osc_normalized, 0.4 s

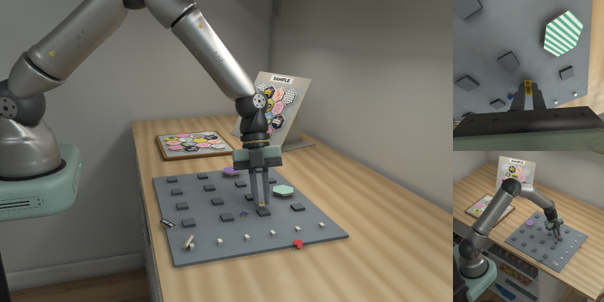R 561 -229 853, 0 -36 -93, 93 -35 13, 13. Camera 264 -940 1230, 27 91 -32, 96 -29 0

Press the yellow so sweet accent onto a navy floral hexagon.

[0.026, 0.406, 0.225, 0.060, 0.016, 0.052, 0.87]
